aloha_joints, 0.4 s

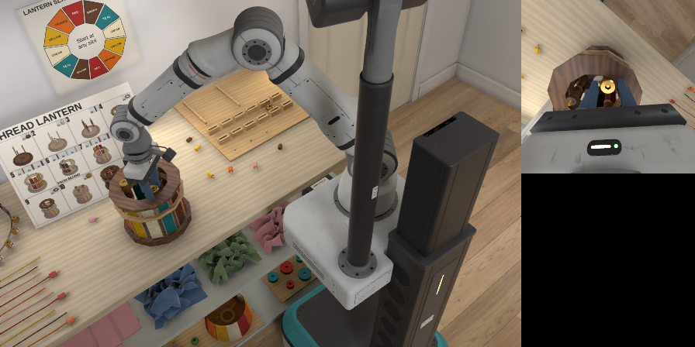R joints -54 31 97 0 52 -167, 384 450 178, 0 0 -100, -67 75 0, 35. Torso joints 505. Base. Camera -519 619 1092, 61 -33 -72, -56 -83 -9
[-0.947, 0.543, 1.688, -0.002, 0.911, -2.921, 0.32, 0.505, 0.000, 0.000, 0.000]

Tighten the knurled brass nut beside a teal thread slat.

[-0.947, 0.544, 1.687, -0.003, 0.912, -2.878, 0.17, 0.505, 0.000, 0.000, 0.000]
